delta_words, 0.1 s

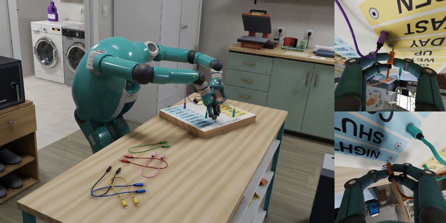R 290 627 1617, 49 87 2, 33 -21 92, 1, tips 0 -12 130, 12 10 132, -12 3 128. L 320 627 1822, 2 82 -58, 94 18 29, 3, tips 0 13 130, 12 -9 131, -12 -4 129. Base. Camera 705, 2 35 94, 100 -6 0

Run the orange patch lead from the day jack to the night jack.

R right 3 down 1 away 8 tipaway 0 close 1t500505497i500492496m500500500 L left 8 near 3 tipaway 0 close 3t500495497i500506497m500500500 B500500500
